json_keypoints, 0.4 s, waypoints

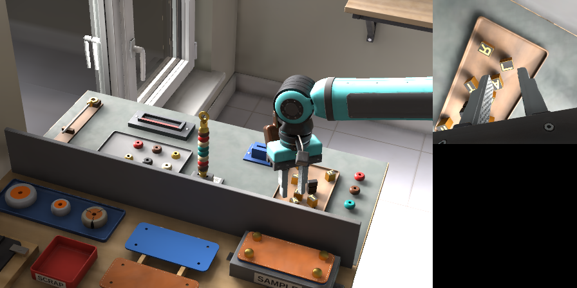R 521 97 84, -9 9 -99, 70 71 0, 32. Base. Camera 137 1263 1127, 35 -71 -60, -89 -46 3
{"arm": {"points": [531.8, 86.2, 202.9, 503.0, 78.1, 83.8, 539.5, 115.0, 83.8]}, "base": [0.0, 0.0, 0.000]}

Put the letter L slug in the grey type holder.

{"arm": {"points": [531.4, 88.3, 151.0, 502.7, 80.0, 31.9, 539.0, 117.1, 31.9]}, "base": [0.0, 0.2, 0.000]}
